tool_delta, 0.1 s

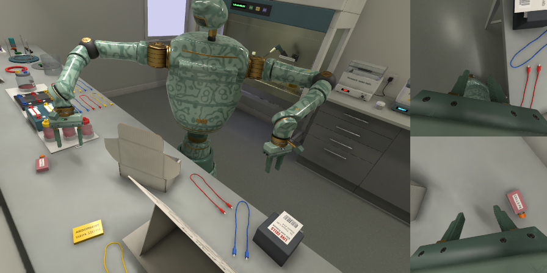R -487 593 734, 11 95 -29, -95 1 -33, 66. L 362 572 681, 6 99 -12, -91 1 -41, 43. Base. Camera 705, 7 55 83, 99 -13 0

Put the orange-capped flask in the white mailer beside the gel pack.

R492560501504500488497 L500500500 B500500500
